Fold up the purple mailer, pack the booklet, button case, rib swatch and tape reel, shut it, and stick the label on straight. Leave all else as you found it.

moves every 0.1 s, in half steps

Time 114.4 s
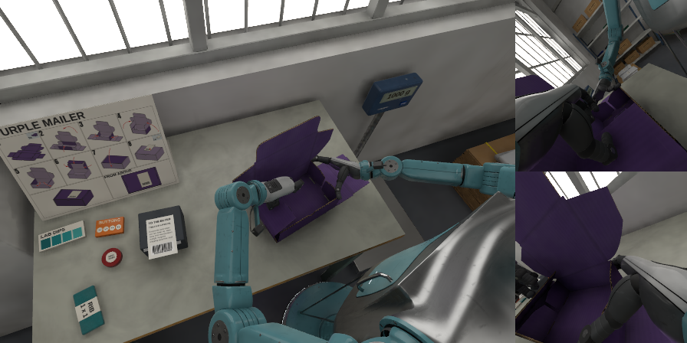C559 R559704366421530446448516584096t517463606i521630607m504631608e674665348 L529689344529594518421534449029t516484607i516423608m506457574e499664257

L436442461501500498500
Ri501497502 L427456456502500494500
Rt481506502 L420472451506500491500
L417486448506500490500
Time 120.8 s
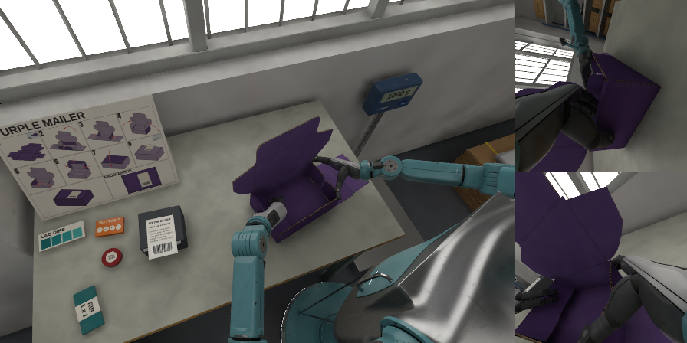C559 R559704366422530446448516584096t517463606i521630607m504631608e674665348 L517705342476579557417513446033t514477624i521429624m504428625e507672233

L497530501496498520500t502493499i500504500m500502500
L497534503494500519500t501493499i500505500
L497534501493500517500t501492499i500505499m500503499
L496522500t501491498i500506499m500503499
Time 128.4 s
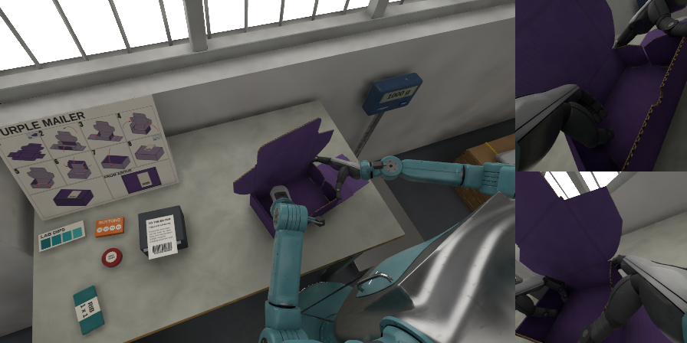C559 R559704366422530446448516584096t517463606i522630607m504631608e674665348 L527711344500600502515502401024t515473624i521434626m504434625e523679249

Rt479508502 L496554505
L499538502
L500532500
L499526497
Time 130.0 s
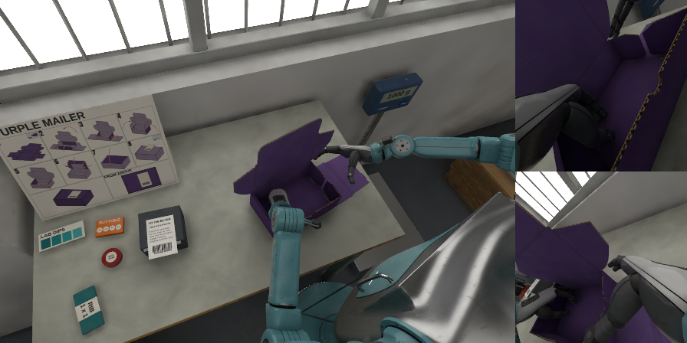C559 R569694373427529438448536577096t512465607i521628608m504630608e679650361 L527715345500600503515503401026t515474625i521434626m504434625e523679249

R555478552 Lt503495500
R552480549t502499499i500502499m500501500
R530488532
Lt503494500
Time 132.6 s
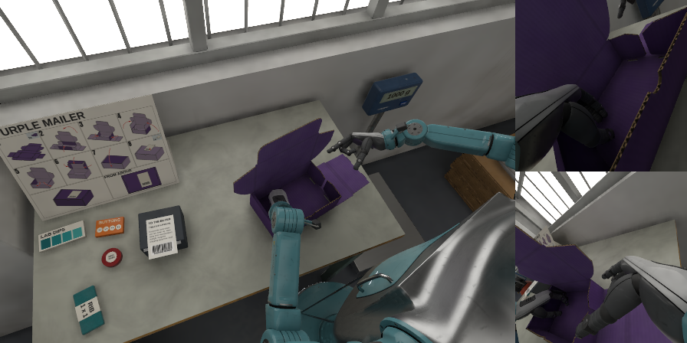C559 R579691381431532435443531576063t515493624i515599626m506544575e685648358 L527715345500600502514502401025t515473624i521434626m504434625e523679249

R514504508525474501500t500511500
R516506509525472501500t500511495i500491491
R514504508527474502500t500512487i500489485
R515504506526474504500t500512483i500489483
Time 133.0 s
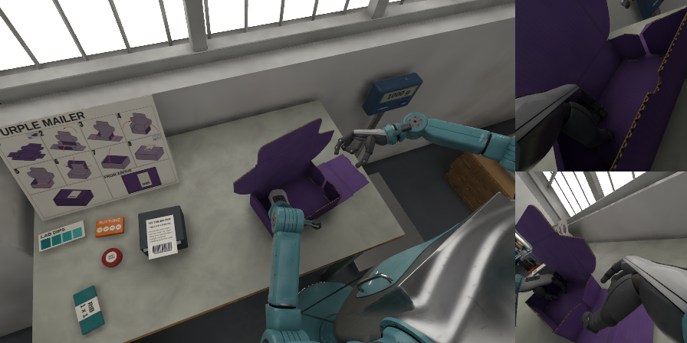C559 R583692382443544431429515568040t515508620i515583618m506544575e683650358 L527715345500600502514502401025t515473624i521434626m504434625e523679249

R515504506525474503500t500506489i500497492
R514504508525474501500t500504493i500498495
R512504507525474501500t500504499i500498500m500500499
R513506505525472501500t500501498i500499498
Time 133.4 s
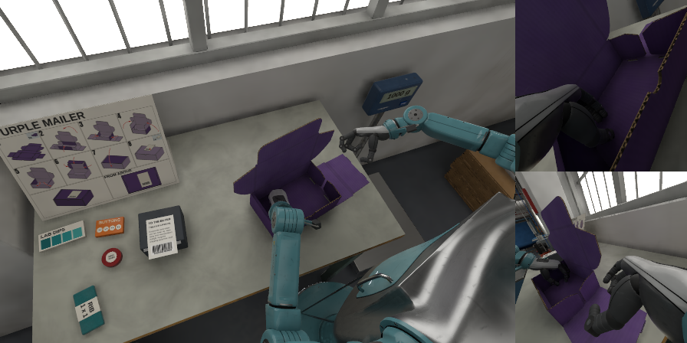C559 R587693383456556430416502555030t516516608i516578608m506544574e681650359 L527715345500600502514502401025t515473624i521434626m504434625e523679249

R513506505525472501500t500503499i500497499e489494511
R512508507525474501500t500506499i501494498m500500497e491494512
R510510506526474504500t500499500i500501500m500500501e490498509
R510512506526474504500m500500501
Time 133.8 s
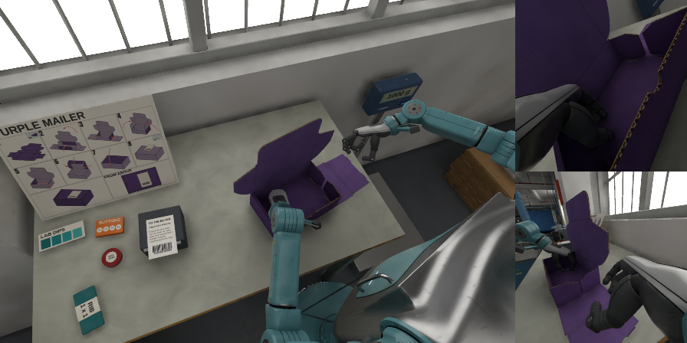C559 R590695383468569435407491536023t516520607i517573607m506544572e679650361 L527715345500600502514502401025t515473624i521434626m504434625e523679249

R510512506525474501500
R509516506525474501500i500501500
R506516507525474501500
R506518507525474501500 Lt503491499
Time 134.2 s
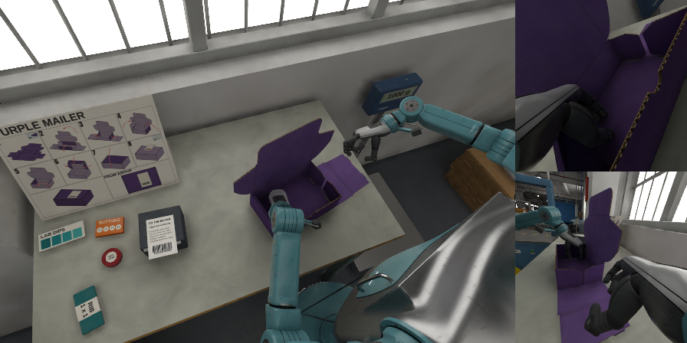C559 R592698385478580444402484515029t516516607i516577608m506544574e676650363 L527715345500600502514502401025t515473624i521434626m504434625e523679249

R506522507525474501500
R504524506527472502500
R502526505527472502500
R501526507525474501500
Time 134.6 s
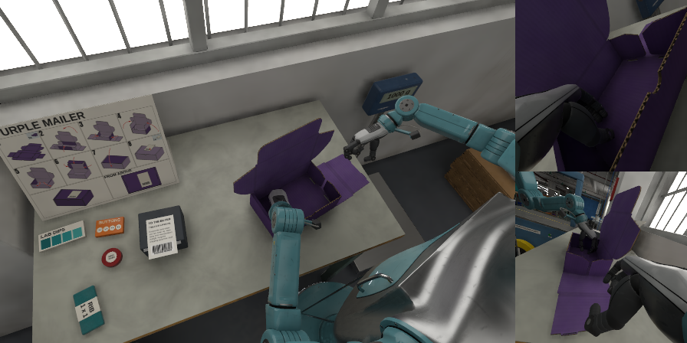C559 R594703386486590458402481491029t516516607i516577608m506544574e673651364 L527715345500600502514502401024t515473625i521434626m504434625e523679249

R503526508525474501500
R503526508525474503500 Lt504492498
R504526506525474503500
R504526506525474501500
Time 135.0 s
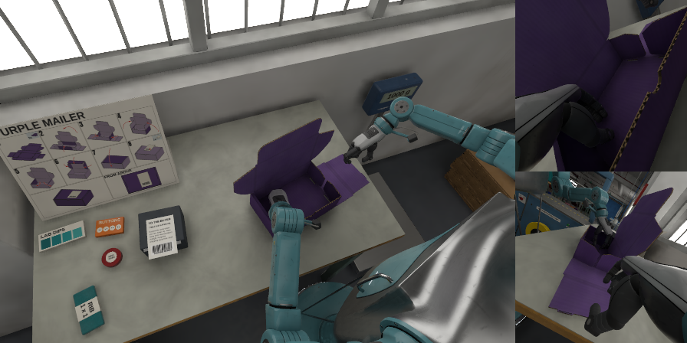C559 R595709387491596473406483469029t516516607i516577608m506544574e671652364 L527715345500600502514502401024t515473624i521434626m504434625e523679249

R502526505527474502500
R501528507527474502500
R504528506525474501500
R500534504519480501500
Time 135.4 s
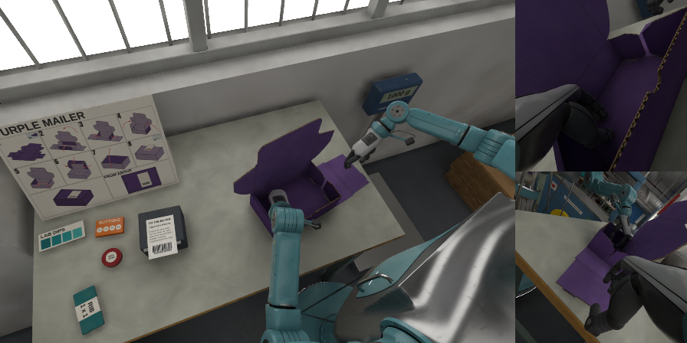C559 R596714389493599491415490449029t516516607i516577608m506544574e670652364 L527715345500600502514502401024t515473624i521434626m504434625e523679249

R496544500510490502500
R489542496
R480522490 L500526500
R477510487 Lt503491499
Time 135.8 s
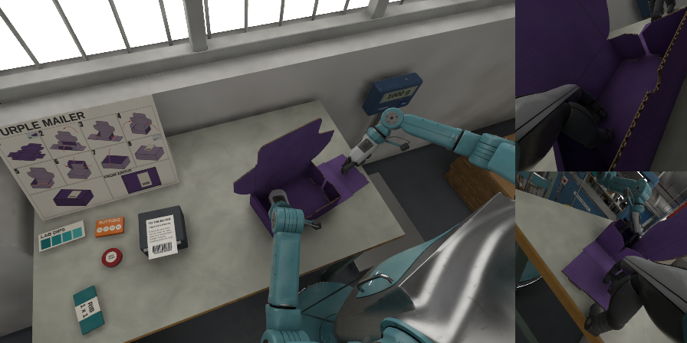C559 R594720388492600496417491445029t516516607i516577608m506544574e667655363 L527715345500600503514503401024t515473624i521434626m504434625e523679249

R476510484
R481506488493500506500
R485504490484500519500t500502499 Lt504492500
R488502491477500530500
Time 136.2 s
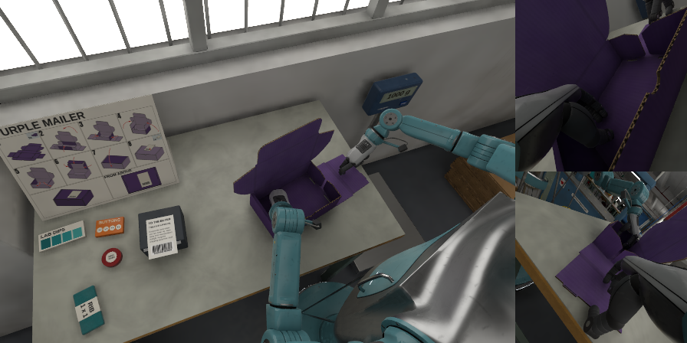C559 R592720387488599493417486445032t516513608i516577608m506544574e666656363 L527715345500600502514502401025t514473624i521434626m504434625e523679249

R490502492476498533500t500505499 Lt505491499
R490496492477498530500t500506498
R490490492482500523500
R487480490488500514500t500507498e500500500
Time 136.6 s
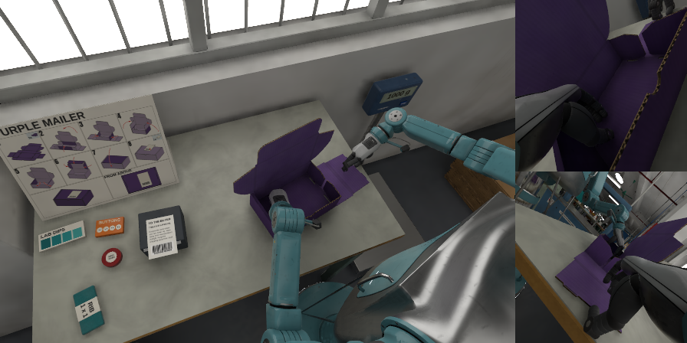C559 R592717387469593480422464449031t516514608i516577608m506544574e665658361 L527715345499600502514502401024t514473625i521434626m504434625e523679249

R485468490493498508500
R483470489t500506498 Lt506492499
hold
hold
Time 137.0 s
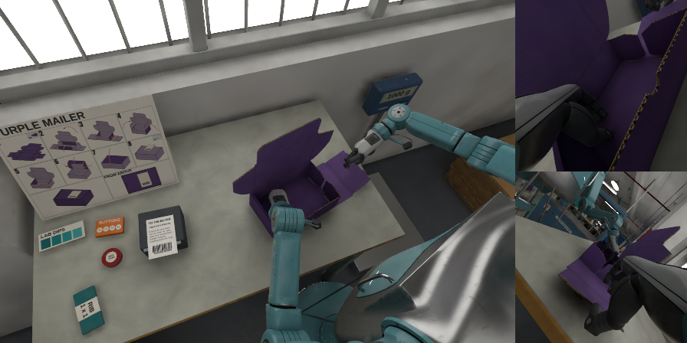C559 R592712386467592479424460449028t516517607i516577608m506544574e667657362 L527715345499600502514502401024t514472625i521434626m504434625e523679249

Rt499504498
Lt507492498
R483488489497500501500t499503499
R474462483
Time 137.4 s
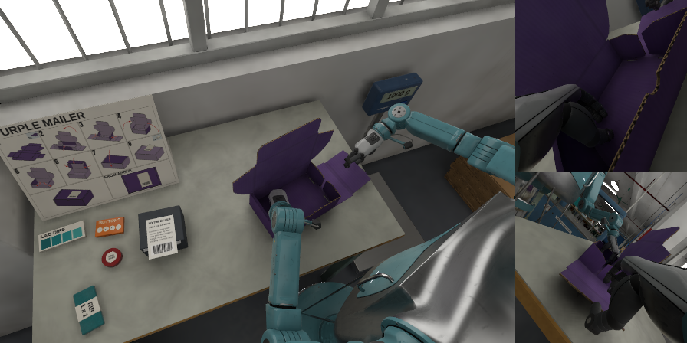C559 R591710386467592479424460449027t516518606i516577608m506544574e668656362 L527715345499600502514502401024t514472624i521434626m504434625e523679249

R466444478
R462438476498500499500t500501500
R457436474501500496500 Lt506493499
R449434467502500494500t501499500 Lt506493499
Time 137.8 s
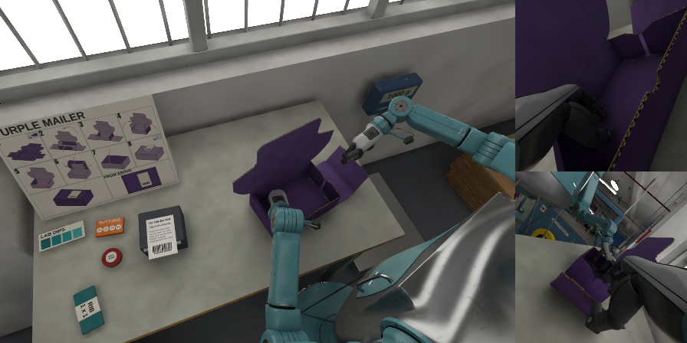C559 R584697381468592479423462448026t515519606i516577608m506544574e670653363 L526715345499600502515502401024t515472624i521434626m504434625e523679249

R438440460502500494500
R431448457502500494500t501499500e473492519
R426462453t500498501e461498517 Lt506494500
R420478451
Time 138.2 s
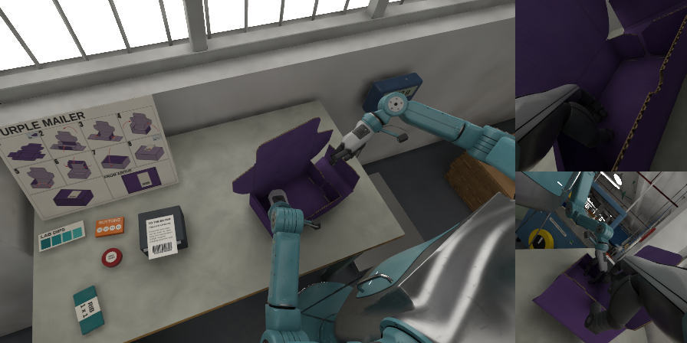C559 R570686372472594481422466448027t516518606i516577608m506544574e664652367 L526715345499600502514503401024t515472624i521434626m504434625e523679249

R419494450
R419508450t500499500
R424528453
R435550459
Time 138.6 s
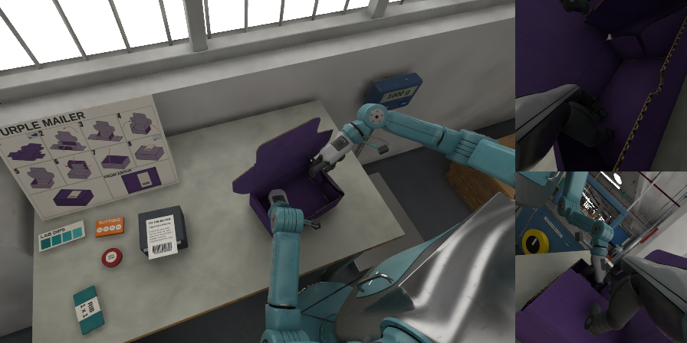C559 R553687360472594481422466448029t516516607i516577608m506544574e651656366 L526715345499600503514503401024t515472624i521434626m504434625e523679249

R453570473
R474586485
R494554498
R508482507
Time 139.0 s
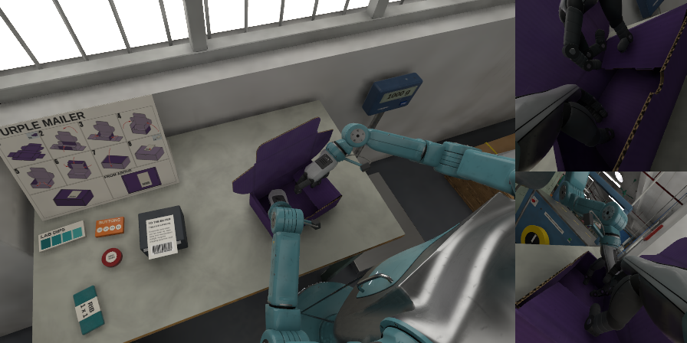C559 R547700356472594481422466448029t516516607i516577608m506544574e645662361 L526715345500600503514503401024t515472624i521434626m504434625e523679249

R522432520
R539424531 Lt505494499
R557436542
R567450548497500503500e560466517
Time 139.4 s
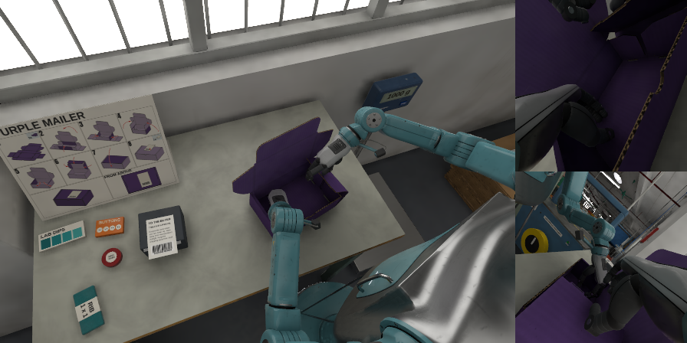C559 R553687360472594481422466448029t516516607i516577608m506544574e653656366 L526715345500600503514503401024t515472624i521434626m504434625e523679249

R572466552495500507500
R577482555493500508500 Lt505495499
R580492558492500510500
R582500559492500510500
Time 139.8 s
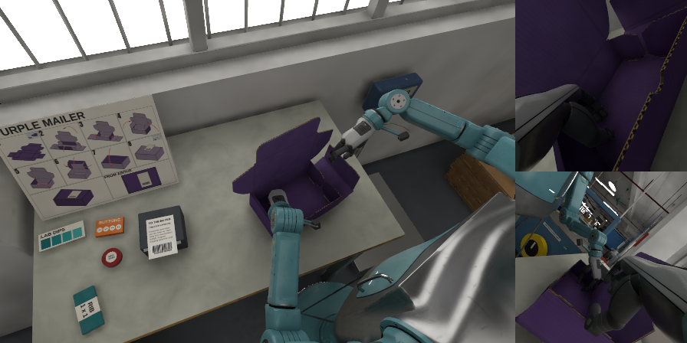C559 R571680372466591478424459450029t516516607i516577608m506544574e667651366 L526715345500600503514503401024t515473624i521434626m504434625e523679249

R580504558491498512500
R580506558491498512500
R561506546494500509500 Lt505495500
R530506523497500503500
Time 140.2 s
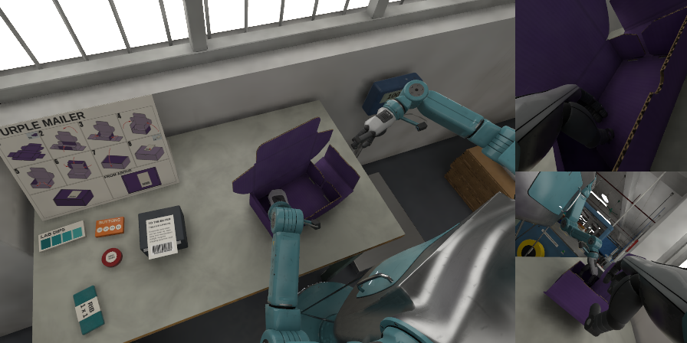C559 R588680383458587473428450452029t516516607i516577608m506544574e674649364 L526715345500600503514503401024t515473624i521434626m504434625e523679249

hold
hold
hold
Rt500500501i500501502m500500501
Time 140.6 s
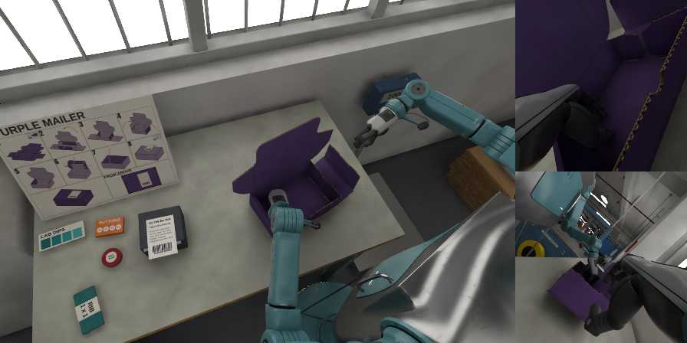C559 R589681384458587472428450452029t516516607i516577608m506544574e675649364 L526715345500600503514503401024t515473624i521434626m504434625e523679249

Rt501496508i500507510m500501512
Rt503487515i502518517m499509532
Rt499477515i503522514m498537547
Rt500477509i504517507m498559538 Lt505494500
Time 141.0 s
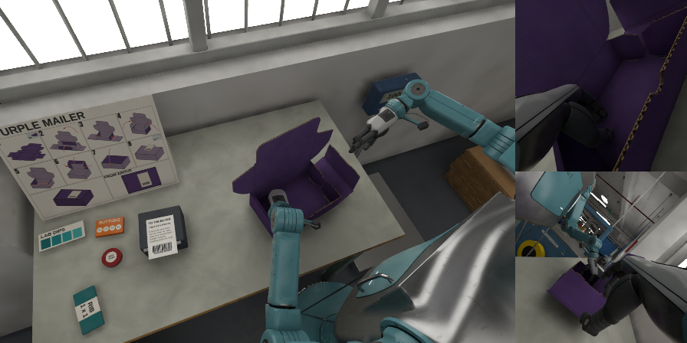C559 R588681384458587472428450452067t517499623i518599625m505563616e674649364 L526715345500600503514503401024t515473624i521434626m504434625e523679249

Rt499485502i504507501m499553519
Rt499494500i503505500
Rt498497499m500511499 Lt505495500
hold
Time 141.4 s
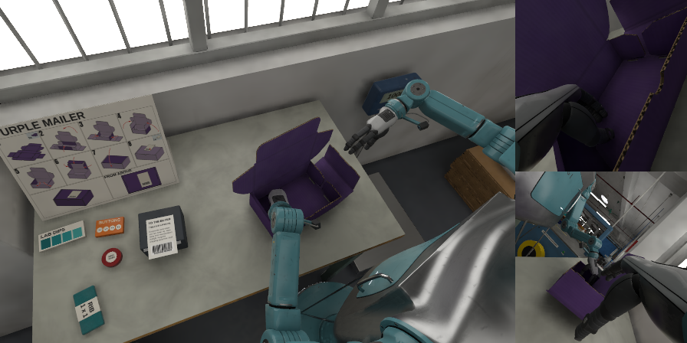C559 R588681384458587472428450452096t515488623i521605624m504605626e674649364 L526715345500600503514503401024t515473625i521434626m504434625e523679249

hold
R498506506499500502500t500507502i500495501m500495500
R497512507t500513502i500490501m500489500
R499514508497502501500t500514501i500489500m500488500
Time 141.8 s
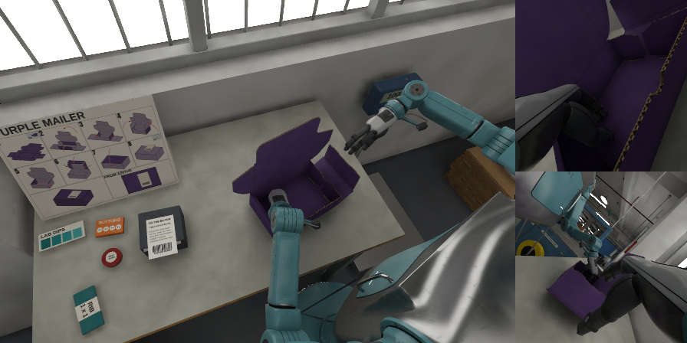C559 R588682384458586472429449452091t515494625i521599626m504601625e674650364 L526715345500600503514503401024t515473625i521434626m504434625e523679249

R499512508497502501500t500510500m500488500
R497512507499500504500t500508499i500493499m500488500
R497514507499500504500t500510500i500489500m500488500
R497514507t500511500i500488500m500489500
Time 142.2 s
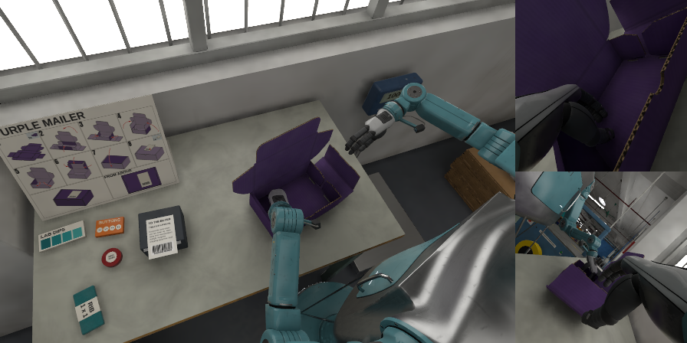C559 R588684385455585471429447453060t515509625i521585626m504584625e673651363 L526715345500600503514503401024t515473625i521434626m504434625e523679249

R499512508497500501500t500505500i500497500m500499500
R499512508497500503500t501515498i500492499m500496499
R497512507t500501500i500497500m500498500
R497514507499502502500t500506499i500493499m500495499 Lt505496499
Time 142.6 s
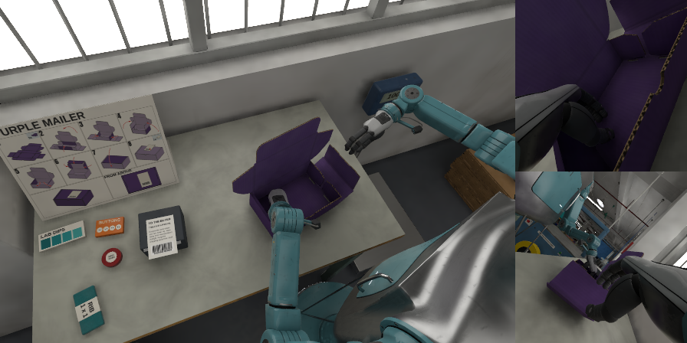C559 R588686386454584470430445454044t515519624i521578625m504580625e671653363 L526715345500600503514503401024t515473625i521434626m504434625e523679249

R497514507499502502500t500496500i500501500m500499500
R497514507497500503500
R497512507
R497512507497500501500
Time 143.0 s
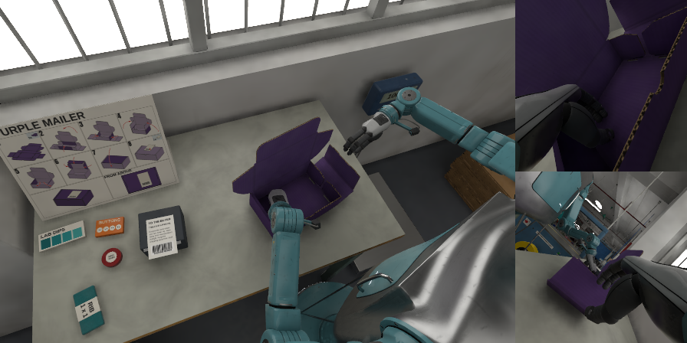C559 R587689387452582469431443455047t515516624i521578625m504579625e669654363 L526715345500600503514503401025t515473624i521434626m504434625e523679249

R499512508499502502500
R499514508499502504500
R493516506
R471530491494500509500e477516497 Lt504495500
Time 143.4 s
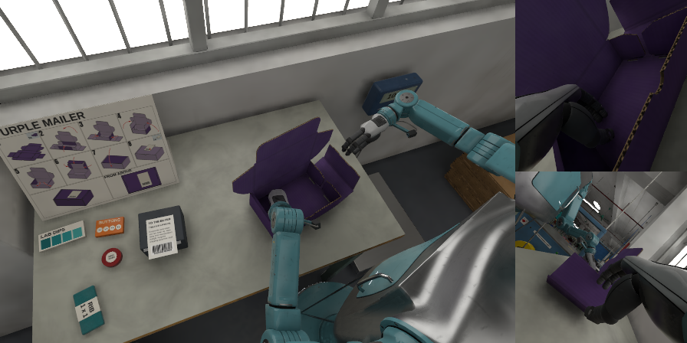C559 R586692388450580468432441457048t515516624i521578625m504579625e667655363 L526715345500600503514503401024t515473624i521434626m504434625e523679249

R450542474490500513500
R437530464488500519500
R430512459488500519500
R431506457495502513500
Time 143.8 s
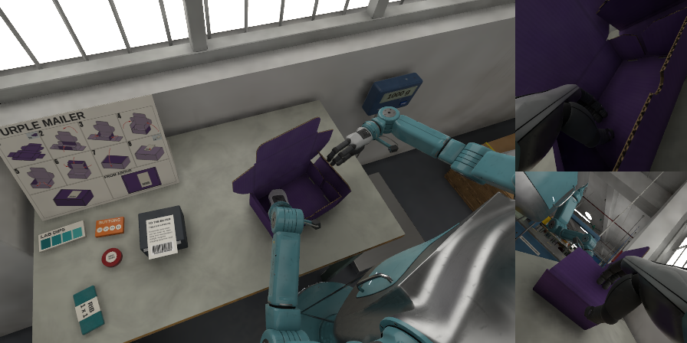C559 R572696379440570462441429462048t515516624i521578625m504579625e658662360 L527715345500600503514503401024t515473624i521434626m504434625e523679249

R435506457502506505500 Lt505495501
R440508461512510498500
R449510467521512491500i500500501
R466512478527512487500e523496496
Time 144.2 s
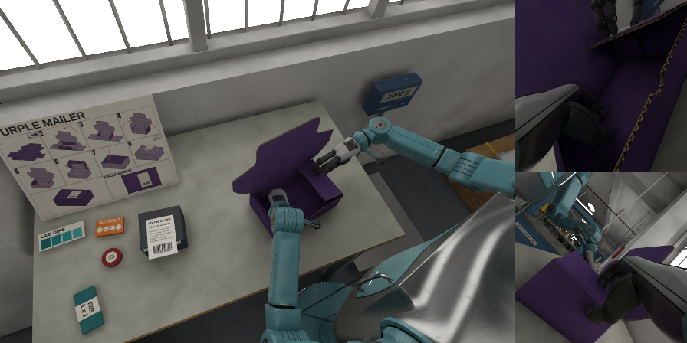C559 R560698371440576474436435459048t515516624i521579626m504579625e657666355 L527715345500600503514503401024t515472625i521434626m504434625e523679249

R483514489529512486500 Lt505496499
R494514493530512484500
R496514494530512484500t500503501i500496500m500498501
R497512497529512488500t500506500i500495499m500499500 Lt505496499
